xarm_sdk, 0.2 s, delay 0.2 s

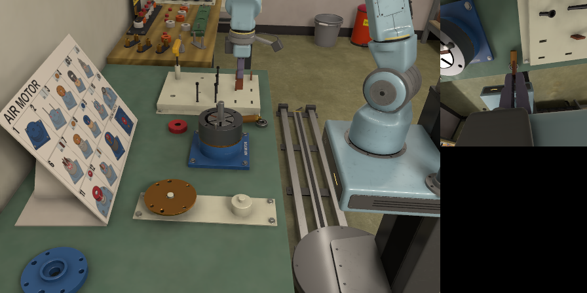R 451 -31 133, 0 0 -100, 8 -100 0, 4. Base. Camera 447 932 574, 4 -81 -58, -100 -7 2
arm.set_servo_cartesian([450.5, -30.8, 132.9, 179.8, 0.0, 4.4])
arm.set_gripper_position(43)
base.move(0.0, 0.0, 0.0)

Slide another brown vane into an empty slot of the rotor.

arm.set_servo_cartesian([469.3, 43.9, 168.0, 180.0, 0.1, -36.5])
arm.set_gripper_position(0)
base.move(0.0, -0.2, 0.0)
